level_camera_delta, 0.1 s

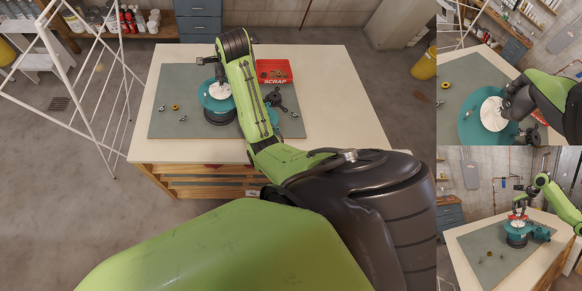R 8 478 518, 0 100 3, -11 -3 99, 23, tips 15 24 125, 24 62 126, 6 63 125, -10 43 56. Base. Head -24 63. Camera 694, 0 89 45, 100 0 0

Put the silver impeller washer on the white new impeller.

R499503500500500500485t501513497i499492498m500495498r500500500
